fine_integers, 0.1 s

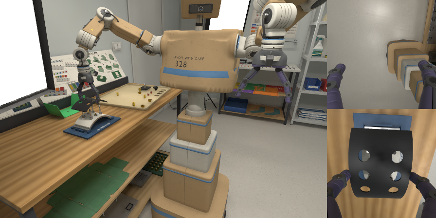R 381 -475 159, -1 0 -100, -1 100 0, 102, tips 0 -62 146, 0 56 146. L 388 332 286, 0 0 -100, 0 -100 0, 126, tips 0 75 146, 0 -74 147. Base. Camera 1056 301 485, -83 -41 -38, -44 90 -2
38144,-47544,15873,104,-31335,-10,10164,0,-6201,14574,0,5623,14646,38777,33208,28552,31409,7,-35,12610,0,7455,14602,0,-7402,14656,0,0,0

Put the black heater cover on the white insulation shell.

38143,-47422,11803,78,-31291,-50,8684,0,-5015,14740,0,3894,14675,38800,33188,28553,31414,10,-39,12610,0,7456,14602,0,-7402,14656,14,-1,0
